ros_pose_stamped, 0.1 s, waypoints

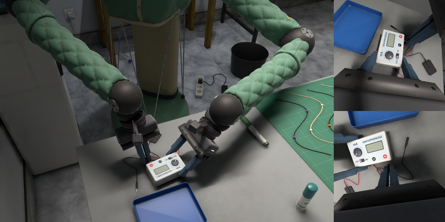R 843 361 25, 10 26 -96, 73 -67 -10, 5. L 828 452 25, 52 -48 -70, -67 -74 0, 65. Camera 1311 597 711, -68 -25 -69, -34 94 0
right_pose: {position: {x: 0.8425, y: 0.3607, z: 0.0251}, orientation: {x: -0.909, y: -0.392, z: -0.099, w: 0.099}}
right_gripper: {position: 0.0047}
left_pose: {position: {x: 0.8281, y: 0.4518, z: 0.0248}, orientation: {x: 0.861, y: -0.333, z: 0.358, w: 0.141}}
left_gripper: {position: 0.0647}

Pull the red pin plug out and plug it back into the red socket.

right_pose: {position: {x: 0.8432, y: 0.3612, z: 0.0246}, orientation: {x: -0.912, y: -0.385, z: -0.099, w: 0.099}}
right_gripper: {position: 0.0004}
left_pose: {position: {x: 0.8269, y: 0.4512, z: 0.0239}, orientation: {x: 0.860, y: -0.338, z: 0.356, w: 0.139}}
left_gripper: {position: 0.0546}
